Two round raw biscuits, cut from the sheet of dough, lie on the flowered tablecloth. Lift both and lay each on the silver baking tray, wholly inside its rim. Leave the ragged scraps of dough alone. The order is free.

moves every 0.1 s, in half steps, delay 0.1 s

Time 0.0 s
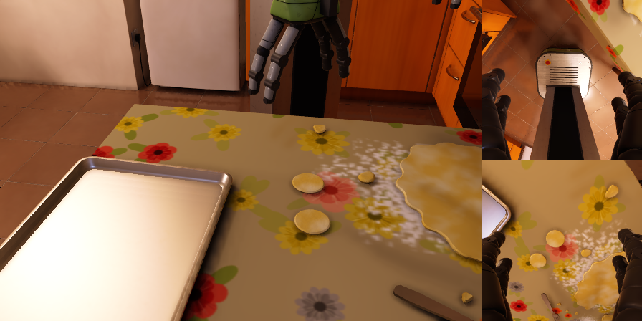C536 R522569398500600500581500558126t518426647i518574647m482574647r482426647e528531471 L607554460500600500419500442126t518574647i518426647m482426647r482574647e608519532

R500498502 L500500502
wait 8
R500500500500502500500
R501504496496510499500t500506500i500494500m500494500r500506500
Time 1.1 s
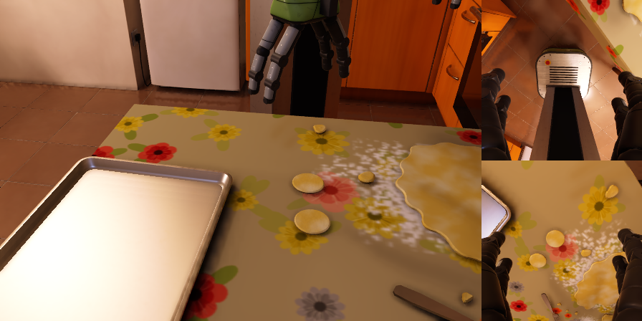C536 R522569398500600500581500558126t518426647i518574647m482574647r482426647e528531471 L607554460500600500419500442126t518574647i518426647m482426647r482574647e608519532

R502510491494520500500t500512500i500489500m500489500r500511500e500510502
R505520480493526498500t500511500i500489500m500489500r500511500
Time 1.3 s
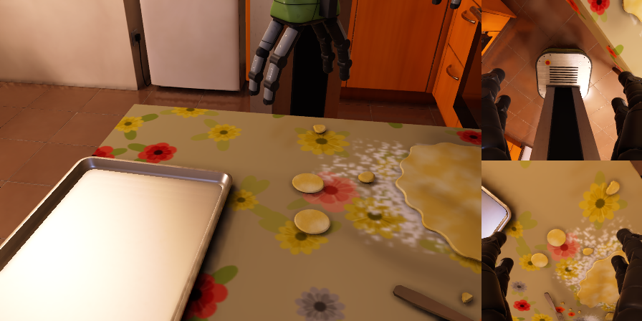C536 R522570397500600498585501552119t518432647i518567647m482567647r482433647e528532471 L607554460500600500419500442126t518574647i518426647m482426647r482574647e608519532

R507530469493526498500t500509499i500490499m500490499r500510499
R509540461491526498500t500506500i500489500m500489500r500511500
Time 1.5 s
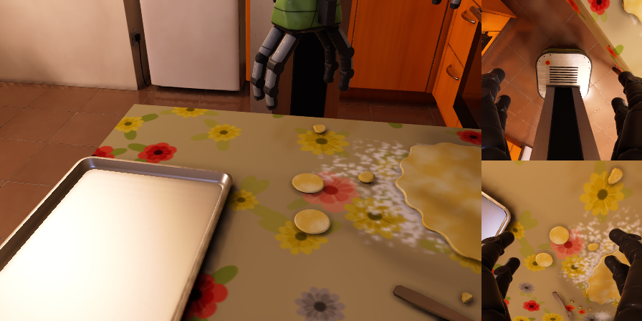C536 R523574394501600496590501543106t518439647i518561647m482561647r482439647e527535469 L607554460500600500419500442126t518574647i518426647m482426647r482574647e608519532

R509550456491526498500t500505500i500489500m500489500r500511500
R510556458491526498500t500505500i500488500m500488500r500512500
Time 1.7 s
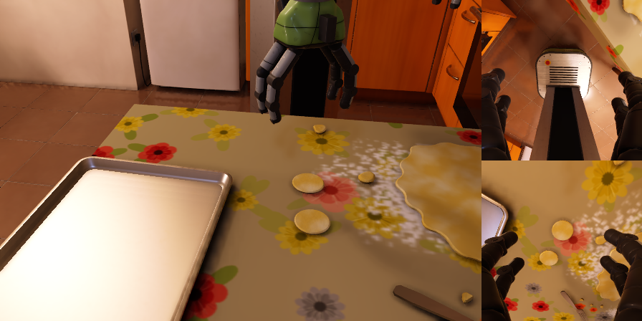C536 R524577390501600493593501536098t518442647i518556647m482556647r482444647e527537468 L607554460500600500419500442126t518574647i518426647m482426647r482574647e608519532

R509558463491524498500t500507500i500489498m500489498r500511498
R507558471491524498500t500508500i500489493m500489493r500511493
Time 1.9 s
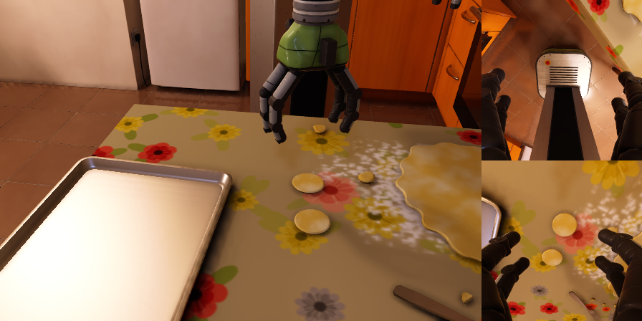C536 R525585384501600490597502525084t518446647i518547646m482547646r482453646e528542465 L607554460500600500419500442126t518574647i518426647m482426647r482574647e608519532

R505556478491526498500t500508500i500488487m500488487r500512487
R503548487491526498500t500508498i500488486m500488486r500512486
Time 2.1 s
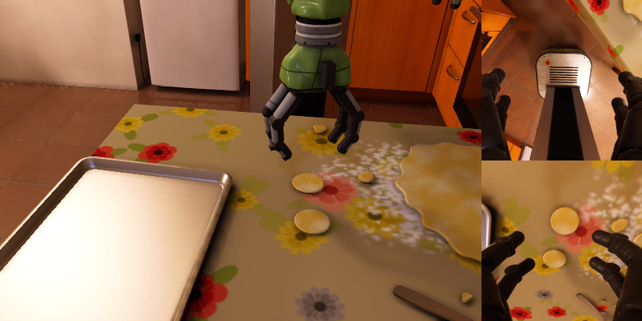C536 R526592381500599488599502516071t518452647i518538640m482538640r482462640e528544464 L607554460500600500419500442126t518574647i518426647m482426647r482574647e608519532

R502542493491526498500t500509494i500489490m500489490r500511490
R501536498491526498500t500509491i500489496m500489496r500511496
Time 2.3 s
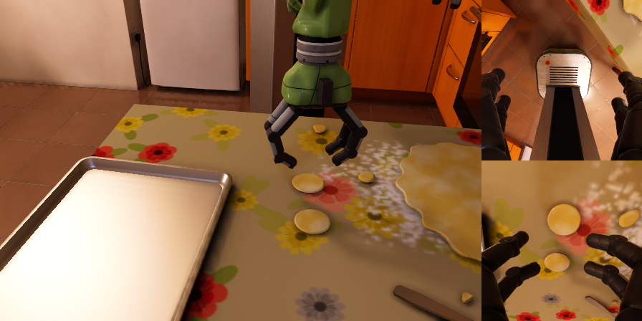C536 R526596380500599485600501506057t518457644i518531632m482531632r482469632e528546465 L607554460500600500419500442126t518574647i518426647m482426647r482574647e608519532

R502528500491526498500t500510488i500490499m500490499r500510499
R500518502492526500500t500511490i500495500m500495500r500505500
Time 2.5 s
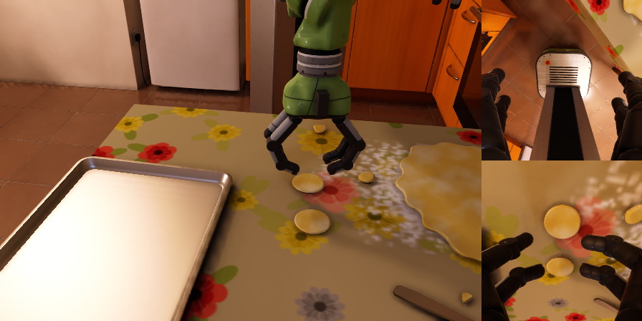C536 R526600380499599483600501496045t518464637i518525631m482525631r482475631e528547467 L607554460500600500419500442126t518574647i518426647m482426647r482574647e608519532

R501510504492524500500t500509493i500495500m500495500r500505500
R501504504494514500500t500508497
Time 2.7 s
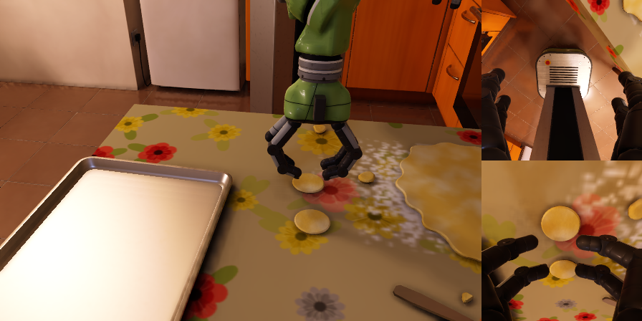C536 R526601380497598480599500487035t518471632i518522631m482522631r482478631e528548469 L607554460500600500419500442126t518574647i518426647m482426647r482574647e608519532

Rt500507499i500498500m500498500r500502500
Rt500504499i500498499m500498499r500502499
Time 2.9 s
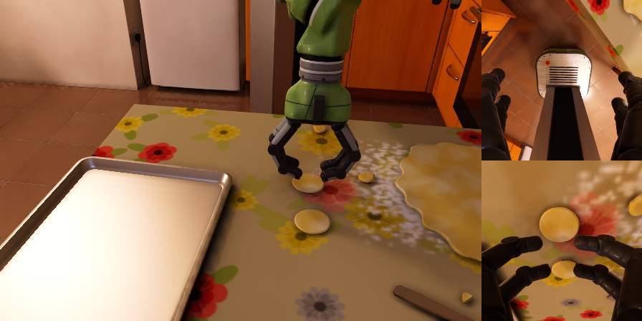C536 R526601380497598479599500485029t518475631i518520631m482520631r482480631e528548469 L607554460500600500419500442126t518574647i518426647m482426647r482574647e608519532

Rt500507497i500490495m500490495r500510495
Rt500503500i500501500m500501500r500499500
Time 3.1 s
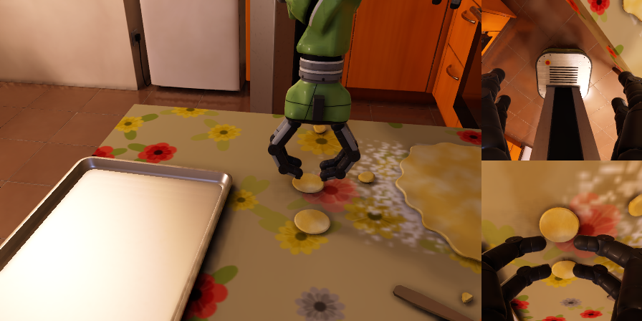C536 R526601380497598479599500485026t518477630i518520630m482520630r482480630e528548470 L607554460500600500419500442126t518574647i518426647m482426647r482574647e608519532

Rt500504499i500495498m500495498r500505498
Rt500499501i500505502m500505502r500495502
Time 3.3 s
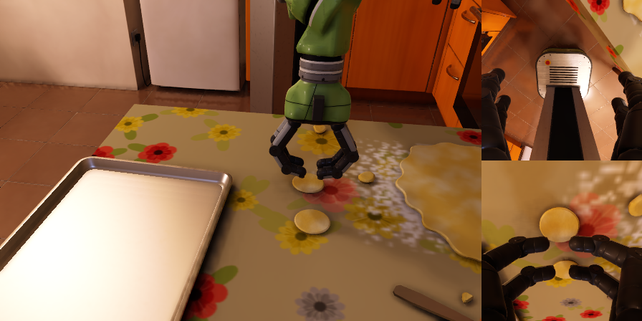C536 R526601380497598479599500485020t518481630i518517629m482517629r482483629e528548470 L607554460500600500419500442126t518574647i518426647m482426647r482574647e608519532

R499498502t500499501
Ri500504502m500504502r500496502
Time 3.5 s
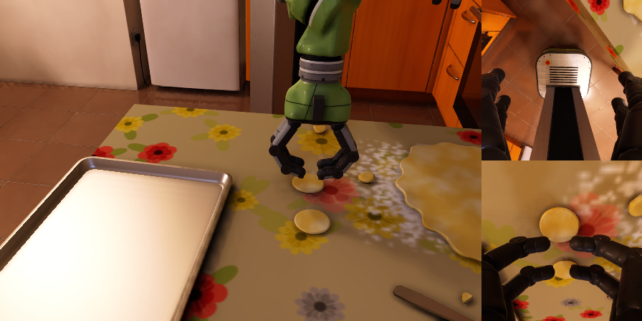C536 R526601380497598479599500485021t518481630i518517629m482517629r482483629e528548470 L607554460500600500419500442126t518574647i518426647m482426647r482574647e608519532

hold
hold
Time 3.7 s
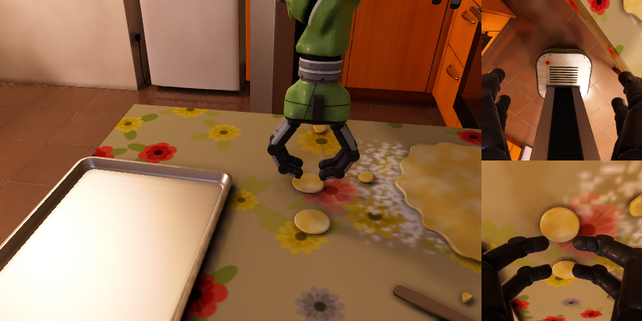C536 R526601380497598479599500485024t518479631i518520631m482520631r482480631e528548470 L607554460500600500419500442126t518574647i518426647m482426647r482574647e608519532

R500500502
R500504502
R500508502
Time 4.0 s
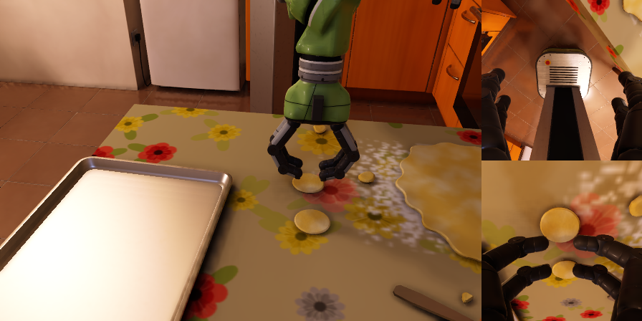C536 R526602380497598479599500485024t518479631i518520631m482520631r482480631e528548470 L607554460500600500419500442126t518574647i518426647m482426647r482574647e608519532

R500508500
R498508500
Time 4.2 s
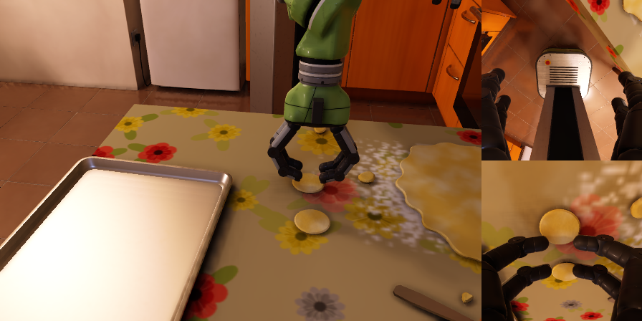C536 R526603380497598479599500485024t518479631i518520631m482520631r482480631e528548470 L607554460500600500419500442126t518574647i518426647m482426647r482574647e608519532

R498508500
R500508500
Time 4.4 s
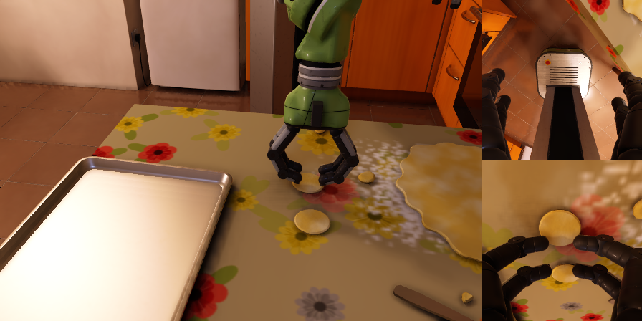C536 R526604380497598479599500485024t518479631i518520631m482520631r482480631e528548470 L607554460500600500419500442126t518574647i518426647m482426647r482574647e608519532

R500508500
R500508502
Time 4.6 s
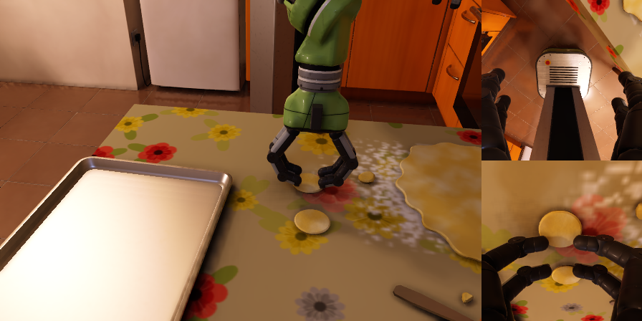C536 R526605379497598479599500485024t518479631i518520631m482520631r482480631e528548469 L607554460500600500419500442126t518574647i518426647m482426647r482574647e608519532

R498508500
R500508500
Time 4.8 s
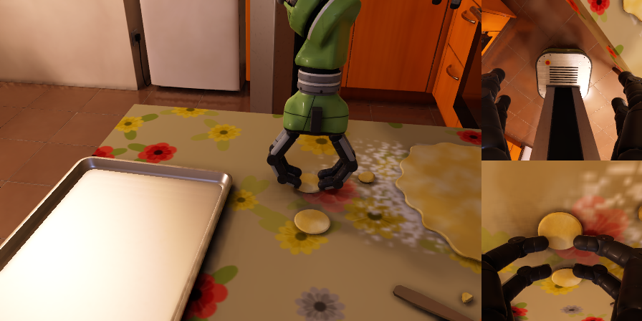C536 R526606379497598479599500485024t518479631i518520631m482520631r482480631e528548469 L607554460500600500419500442126t518574647i518426647m482426647r482574647e608519532

R500506502
R500506502
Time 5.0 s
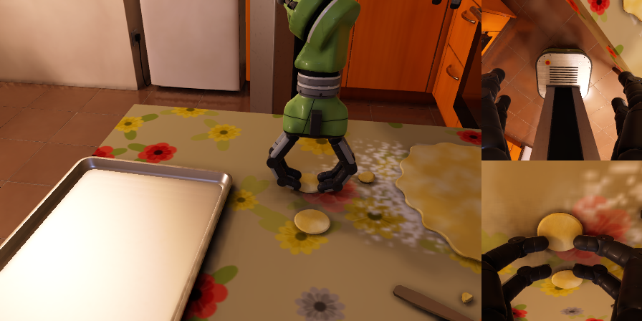C536 R526607379497598479599500485024t518479631i518520631m482520631r482480631e528549469 L607554460500600500419500442126t518574647i518426647m482426647r482574647e608519532

R499506502
R499506502
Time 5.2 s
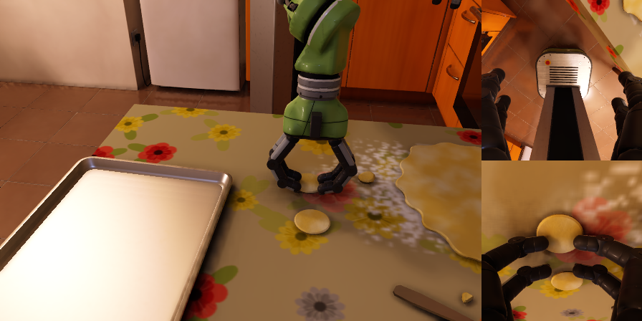C536 R526608379497598479599500485024t518479631i518520631m482520631r482480631e528549469 L607554460500600500419500442126t518574647i518426647m482426647r482574647e608519532

R500508502
R500508502
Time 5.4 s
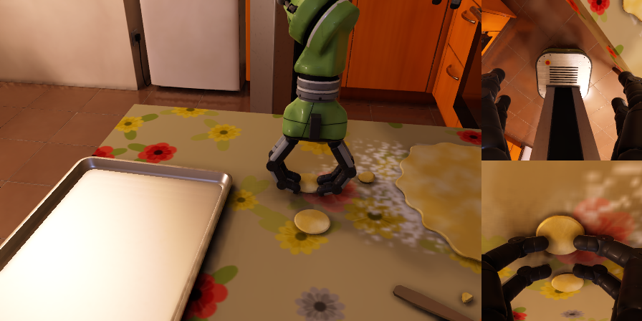C536 R526609379497598479599500485024t518480630i518520630m482520631r482480631e528549469 L607554460500600500419500442126t518574647i518426647m482426647r482574647e608519532

R500508502
R500510502
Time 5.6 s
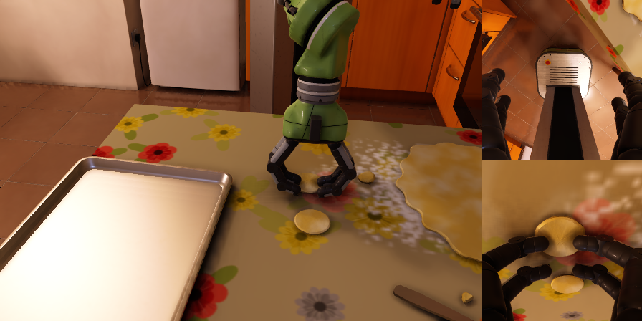C536 R526609379497598479599500485024t518480630i518520630m482520631r482480631e528549469 L607554460500600500419500442126t518574647i518426647m482426647r482574647e608519532

R500498502i500501501
hold
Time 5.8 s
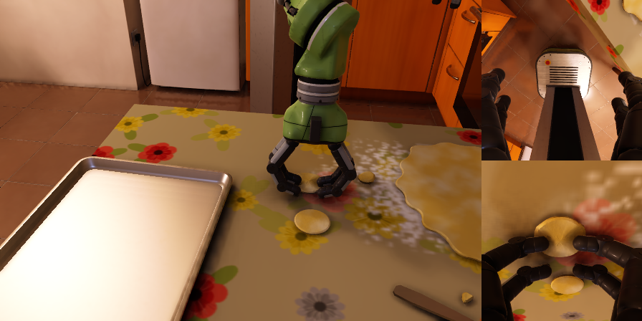C536 R526609379497598479599500485024t518480630i518520630m482520631r482480631e528549469 L607554460500600500419500442126t518574647i518426647m482426647r482574647e608519532

Rt500500501
Ri500501501
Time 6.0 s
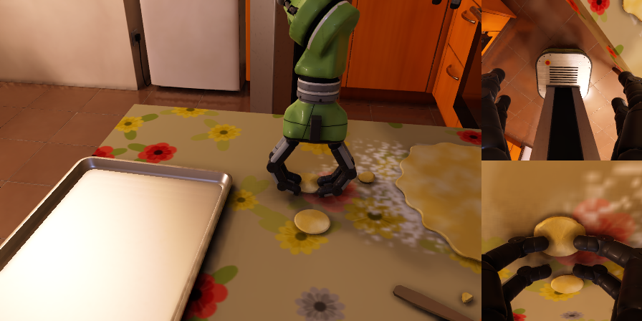C536 R526609379497598479599500485024t518480630i518520630m482520631r482480631e528549469 L607554460500600500419500442126t518574647i518426647m482426647r482574647e608519532

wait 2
R499500502t500504500i500497500m500496500r500504500
Rt500505500i500495500m500495500r500505500
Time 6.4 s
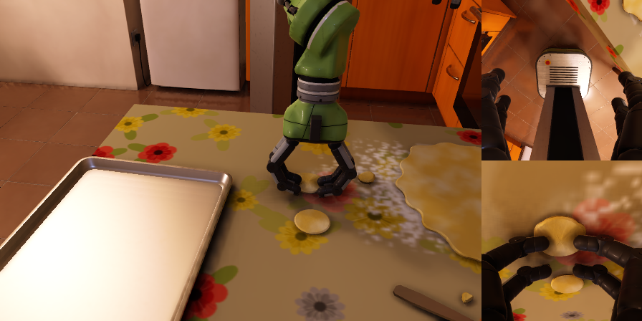C536 R526609379497598479599500485024t518480631i518520631m482520631r482480631e528549469 L607554460500600500419500442126t518574647i518426647m482426647r482574647e608519532

Rm500495500r500505500
R500500502t500503500i500495500m500495500r500505500
